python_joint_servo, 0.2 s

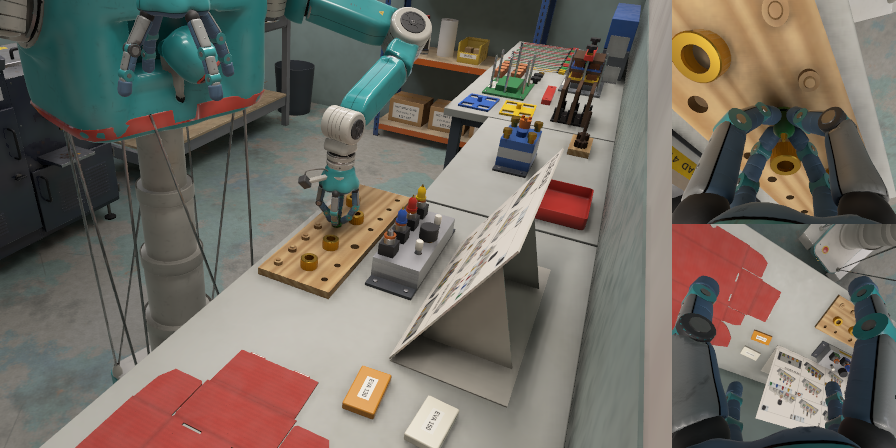R joints 96 60 -63 103 110 -103 -22, 416 -199 1242, 0 0 -100, 0 100 0, 126, tips 0 -73 123, 72 0 123, 0 72 123, -72 0 123. L joints 60 54 -95 118 -120 65 -63, 320 224 842, 0 0 -100, -85 -53 0, 13, tips 0 13 123, 13 0 123, 0 -14 123, -14 0 123. Torso joints 547. Base. Camera 1009 -571 1434, -57 65 -50, 73 68 6
right.servo_j([1.680, 1.040, -1.094, 1.804, 1.923, -1.803, -0.381])
right.gripper.move(0.126)
right.move_thumb(0.000, -0.073, 0.123)
right.move_index(0.072, 0.000, 0.123)
right.move_middle(0.000, 0.072, 0.123)
right.move_ring(-0.072, 0.000, 0.123)
left.servo_j([1.056, 0.938, -1.661, 2.058, -2.101, 1.127, -1.107])
left.gripper.move(0.013)
left.move_thumb(0.000, 0.013, 0.123)
left.move_index(0.013, 0.000, 0.123)
left.move_middle(0.000, -0.014, 0.123)
left.move_ring(-0.014, 0.000, 0.123)
torso.move(0.547)
base.move(0.000, 0.000, 0.000)

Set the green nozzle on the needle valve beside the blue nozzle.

right.servo_j([1.680, 1.040, -1.095, 1.803, 1.923, -1.803, -0.382])
left.servo_j([1.107, 0.948, -1.613, 2.044, -2.007, 1.160, -1.089])
left.gripper.move(0.000)
left.move_thumb(0.000, 0.003, 0.119)
left.move_index(0.000, 0.000, 0.117)
left.move_middle(0.000, -0.001, 0.117)
left.move_ring(-0.003, 0.000, 0.118)
